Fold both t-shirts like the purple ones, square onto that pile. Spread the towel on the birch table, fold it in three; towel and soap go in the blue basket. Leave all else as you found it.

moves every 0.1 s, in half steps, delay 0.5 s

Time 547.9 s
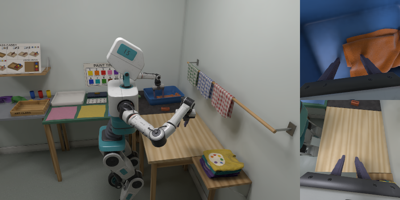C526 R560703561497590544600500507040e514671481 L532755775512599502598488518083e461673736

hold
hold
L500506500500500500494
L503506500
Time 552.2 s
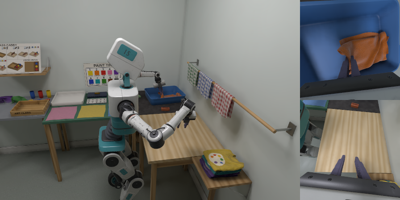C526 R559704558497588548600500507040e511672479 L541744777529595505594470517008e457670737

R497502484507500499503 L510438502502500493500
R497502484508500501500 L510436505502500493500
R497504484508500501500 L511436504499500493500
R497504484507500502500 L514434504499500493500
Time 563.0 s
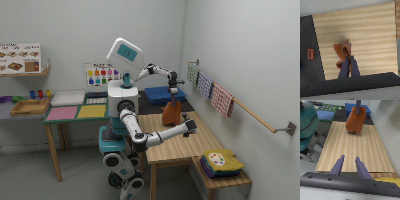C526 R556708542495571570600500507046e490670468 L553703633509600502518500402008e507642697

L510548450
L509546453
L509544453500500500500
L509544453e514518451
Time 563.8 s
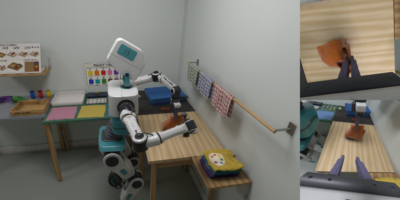C526 R556708542495571570600500507046e490670468 L557725611506600501518500402008e517652678

L505540469
L507538471
L506536474
L505534478
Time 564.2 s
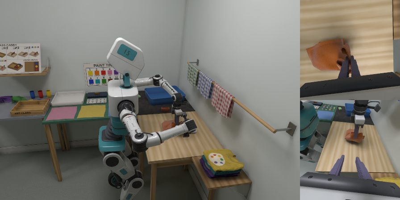C526 R556708542495571570600500507046e490670468 L559734601506600501518500402008e520657667

L503532482
L503528485
L502516490
hold
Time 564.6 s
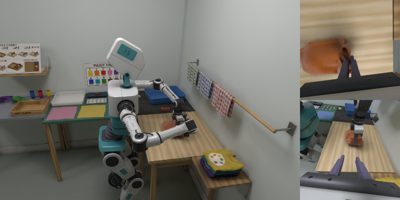C526 R556708542495571570600500507046e490670468 L560743594505600501518500402008e521664659

hold
hold
hold
L500500494497500500510
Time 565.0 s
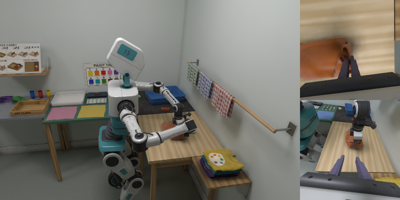C526 R556708541495571570600500507046e490670468 L561750590505600501518500402008e521668654

L502500490496500501518e500496497
L502500487494502500500
L504498486492502497500
L501498483489500499500
L503494479486500499500
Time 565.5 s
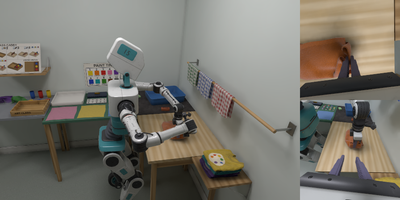C526 R556708541495571570600500507046e490670468 L561750590506600501518500402008e521669654

L505490478486502496500
L506484479487502498500
L507472486489500499500
L505460493490498498504
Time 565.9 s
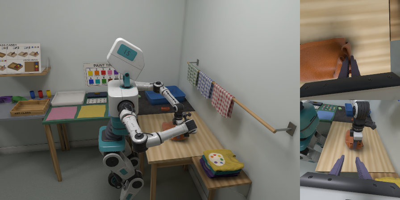C526 R556708541495571570600500507046e490670468 L561750587507600495518494402013e521668654

L501456507494494500500
L497460518498486504504
L498462525501482507500
L499464530501480507500e498476520
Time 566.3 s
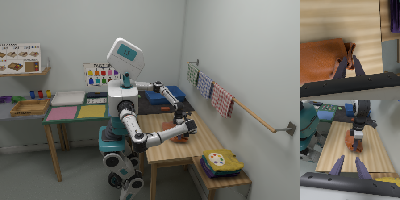C526 R556708541495571570600500507046e490670468 L562747582508599486517485403026e521669657

L498472531501480507500e497478524
L496482535499478508503e498488525
L498488538499476508500e496492529
R501500502 L501488541499476508500e496492529
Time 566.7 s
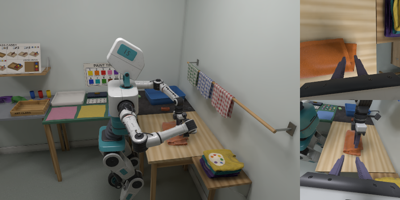C526 R556708542495571570600500507046e490670468 L562738585508598483524481405034e521665661

R506504508 L499490545501474510500
R510508515497502500500 L499492545501474510503
R514512520496504501500 L502492548498472510500
R517512523494504500500 L502492551498472510500
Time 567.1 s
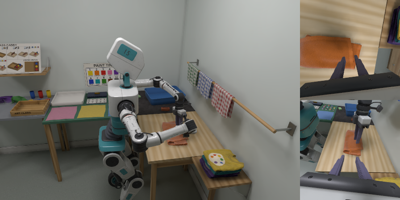C526 R556708541495571570600500507046e490670468 L562732592505599484541483410037e520661667

R519514526494504500500 L500492552499472511500
R521514527494504500500 L500494552501472510503
R522516529494504500500 L501496554501470510500e487494537
R520516530494506500500 L501496554499470511500e487492534
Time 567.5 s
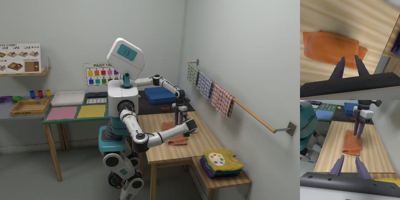C526 R557709544495572570600500506046e491671468 L562730602502599484559486420040e519660674

R522518532494506500500 L501496554499470511500
R523518533494506500500 L500496552499470511500
R523520536494506500500 L500498552498470510500
R524520537493506498500 L499500551499468508503
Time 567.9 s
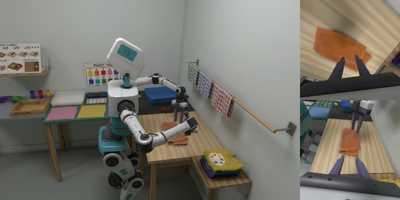C526 R562712549497575567600500504046e496673471 L562728613498599483576491435043e517660682

R524520537492506499500 L497500549497468505500
R523520536493506501500 L499500548494470502500
R521520537494506500500 L500502547493470501500
R521522537493506498500 L501502544494470500500
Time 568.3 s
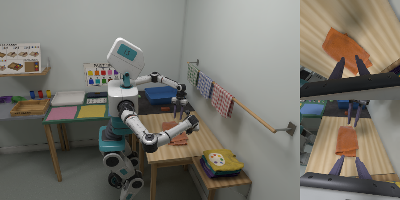C526 R567716557500577563600501499046e503676474 L563727625494598481589497455043e514659690

R521522537494506500500 L501502544494470500500e468498543
R521518537496506501500 L501504544494472500500
R520518536494506500500 L499504543494472500500
R518520537494504500500 L500504540493472501500
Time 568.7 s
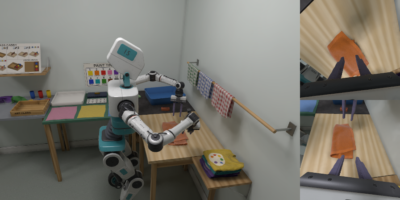C526 R572720565502581559600501495046e510678479 L563727636496597476598499478046e509660700

R517520535497504500500 L501504538493474501500
R517518533497506500500 L501506538494474500503
R516516531497506500500 L499506535494476500500
R513516531496504498503 L497506534496476501500
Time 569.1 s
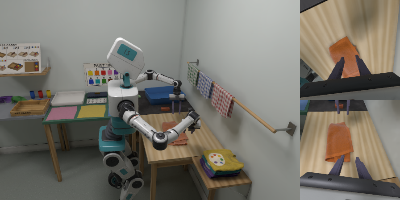C526 R576725573505583555600501491046e517681485 L563728646502596472600498500046e503660710

R512516529497504500500 L500506531496478501500
R511514525497504500500 L499506530496480498500
R511512522497504500500 L501506528496480498500
R507508520497502500500 L499506524497484500500
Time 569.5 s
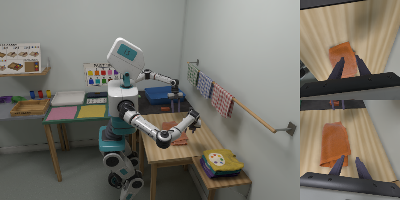C526 R580729581506585553599501487046e523682492 L563729654508594468598498521046e496662717

R506506510 L499504514498490501500
hold
hold
hold
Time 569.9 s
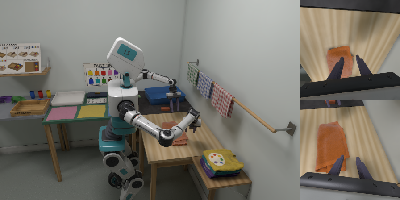C526 R583733587508586550599500484049e527684497 L563730661514593467593499537049e490663722

R498500504501498502500 L502506496497502500500
R501500510503494503497 L502512493494502500500
R502504514501492504500 L499518490494502500500e500504500
R501508517501490504500 L501522489493502498500
R501512517502486506500 L501526486490502498500
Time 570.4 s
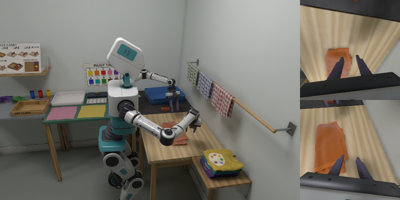C526 R584734589508587549599500483049e529684500 L563731664516593466590500543049e487664724

R500516518502484506497 L501530486489502499497
R500522518502484506500 L500532487489504499500
R499526517504484507500 L500532487489504499500
R499530514502484509500 L502532490487502500500
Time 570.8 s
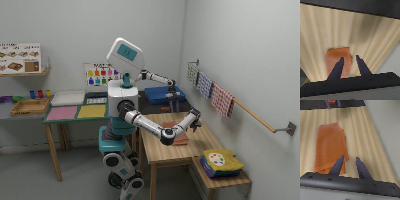C526 R584734591505586551599502487046e530685502 L563734663516592463591501542049e487665724

R499532511504484507497 L501534492487502500500
R498534507502484506500 L500534494492502499500
R497534503502486506500 L497532497494502500500
R498534501501490504500 L499528498
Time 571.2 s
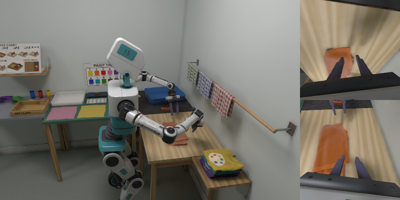C526 R584737595495585552600507499043e533686509 L563740659515589456592504540049e487670724

R498534501 L500526500
R498530501 L500520500
R499526498 L500516500
R502520499 L500514500
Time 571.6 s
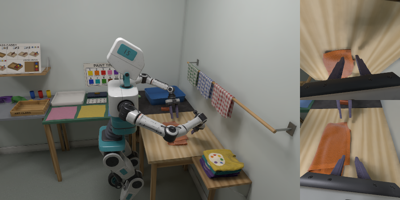C526 R584744597483583553598513512040e535689516 L563747658514585449592507537046e487675724

R503514500 L500514500
hold
R500504500
hold
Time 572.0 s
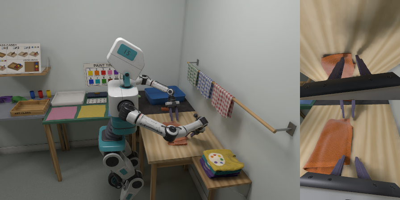C526 R583752598479582552598515516040e536692520 L563753657514584447593508537046e487678724

hold
R500504500500498500495 L500504500500500500494
hold
R500506500
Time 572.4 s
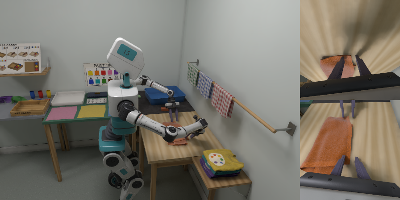C526 R584754597479582553598515516040e535693521 L563755657514584447593507537046e487679723

hold
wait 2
R498506501498500501494 L500504500498502501494
R496506501498500504500 L496504498
R493506501500498503495 L495506497500502503494
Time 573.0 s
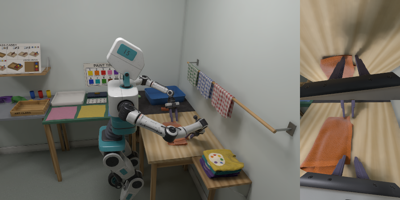C526 R584754597479582553597514517035e535693521 L563755657515584447593507537040e487680723

R490506501500498503500 L492506497
R490504501500500503494 L492506497500500500492
R487504500 L490506495500500500500
R490502501500498500493 L492506497501500502495
R492502499 L490506498
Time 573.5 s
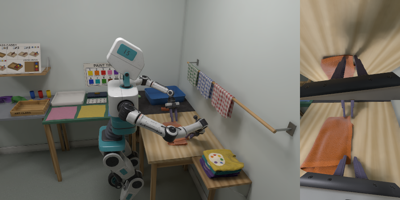C526 R584755597478582552597515517029e536693521 L563755657514583446593508536034e487680723

R494502500498500501496 L490506498498502501495
R494502500 L490506498e497496503
R494502500500500500495 L492506497501500502497
R493502498 L492506497
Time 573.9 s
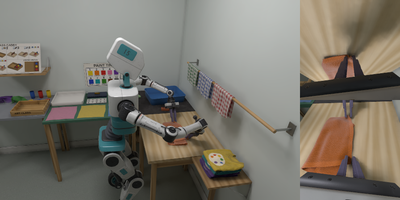C526 R582755597478582552597516517018e535694520 L561755657514583446593508536020e486680724

R493502498 L492506497
L492504497
R497502500 L493504498
hold
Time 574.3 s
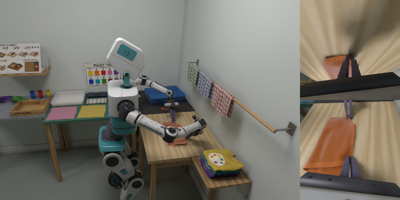C526 R580755597477582552597516518006e535694519 L560755656513583446593509536010e486679724

hold
hold
R500500500498500501510
R500498500500500500518
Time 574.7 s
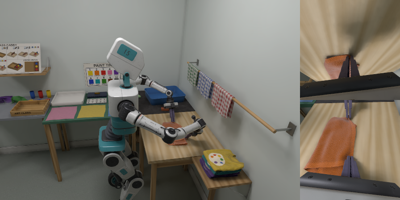C526 R579755597477582552597515518002e534694518 L559755655513583446593509536006e485679725

R497494500500502500500
R494494500500502497500
R496498498500502497500
R499502498
R500508500
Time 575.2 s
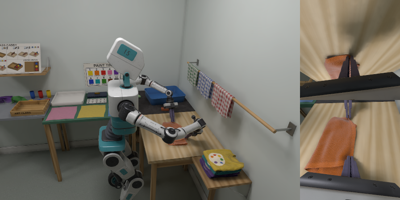C526 R579754597477582552597516518002e534694518 L558755655513583446593509536006e485679725

R500510500500500500495
R500508500
hold
hold
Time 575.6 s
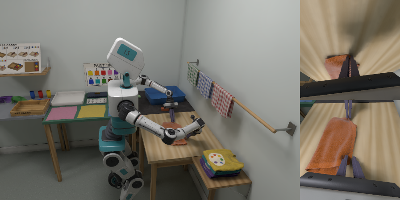C526 R578754597479583552598514517020e533694515 L558755655513583446593509536006e485679725

R498504501500500500495
R497504500
R494504500498500501497
R494504500
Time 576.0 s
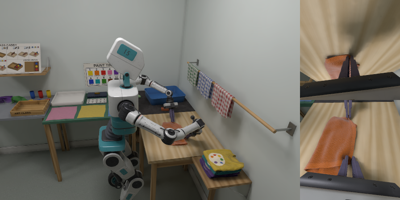C526 R578755597479582552598514517015e533694515 L558755655513583446593509536006e485678725

R493506498
R493506498
R493504498
hold
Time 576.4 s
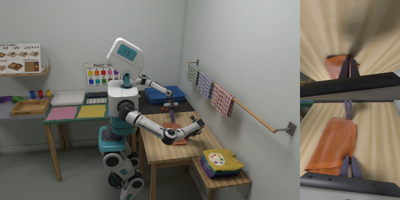C526 R578755597479582553598514516006e533694515 L558755655513583446593509536006e485679725

R496506498
hold
hold
R502500499 L503498500
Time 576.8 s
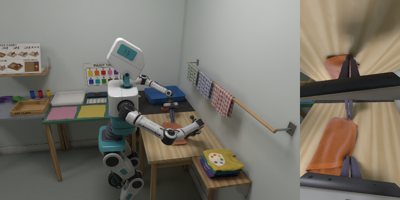C526 R577755597479582552598515516006e533694515 L558755655513583446593509536006e485679725

R506494500 L507490502
R510488502 L513482502
R513486502500500500495 L517478501
R517488504 L518482500
R517490504 L523488502
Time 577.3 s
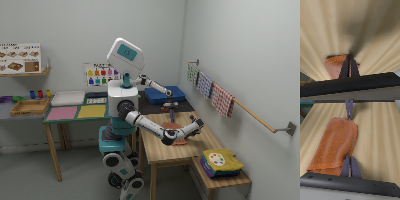C526 R577754597479582552598515516006e533694514 L558755655513583446593509536006e485679725

R518496503 L524494503
R521500503 L525498502
R520502504 L528502502
R520504504 L528504505
